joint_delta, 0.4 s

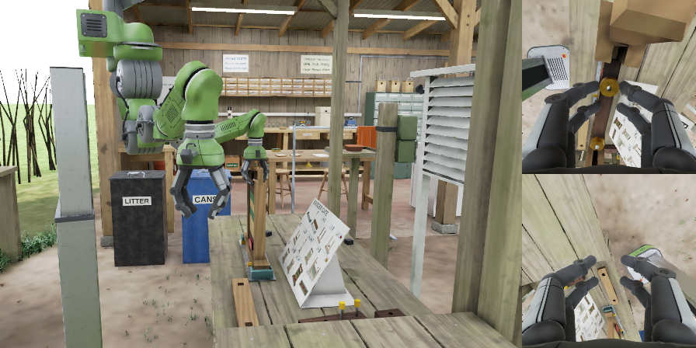R joints 83 8 86 20 118 152 -114, 140 -677 1137, 1 0 -100, -85 53 -1, 34, tips 19 -25 147, 18 25 147, -18 24 146, -18 -25 147. L joints -12 11 54 45 126 140 -48, 571 94 1026, 0 -1 -100, 99 -10 0, 26, tips 19 21 146, 18 -21 146, -18 -21 146, -18 20 146. Torso joints 831. Base. Camera -75 -1495 1364, 38 91 -18, 92 -39 1

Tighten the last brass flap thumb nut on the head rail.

R500500499500500500500501i500500500m500500500r500501500 L500500500500500500500477t500472485i500539478m500538480r500462479
